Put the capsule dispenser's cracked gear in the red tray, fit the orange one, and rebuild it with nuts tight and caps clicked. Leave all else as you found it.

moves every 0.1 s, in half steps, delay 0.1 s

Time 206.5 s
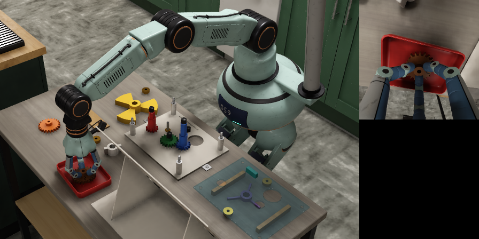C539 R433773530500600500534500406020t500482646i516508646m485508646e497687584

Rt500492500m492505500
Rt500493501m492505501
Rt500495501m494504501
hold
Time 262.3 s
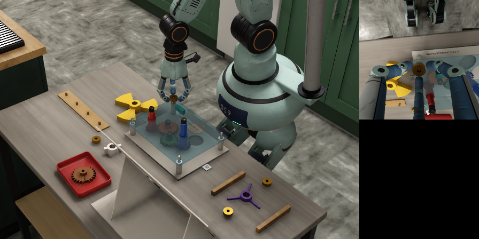C539 R498759605500600500519500402033t500475646i521512646m479512646e546627627

R500500500500382500500
R500500500500384500500
R500500500500384500500t500505500i495498500m505498500
R500506500500384500500t500503500i498500500m501499500
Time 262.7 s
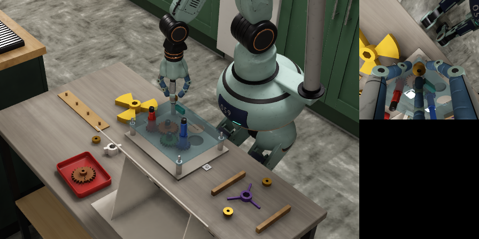C539 R498759605500600500593500463031t500476646i521512646m480512646e546627627

R500510500498390500500t500506498i491495497m508495497
R500508500498432500500t500504500i496498500m504498500
R500502500500486500500t500499501i501500501
R502500500502546500500t500503499i496497498m504498498
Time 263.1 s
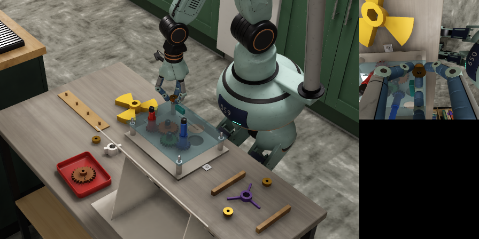C539 R498760605500600499599500514024t500480646i517510646m483509646e544627626

R502502500502594500500t500510495i487492493m513493493
R500502500500614500500t500515492i481490489m517490489
R498500500500616500500t500516492i480490488m518489489
R500500500502616500500t500515493m517488489
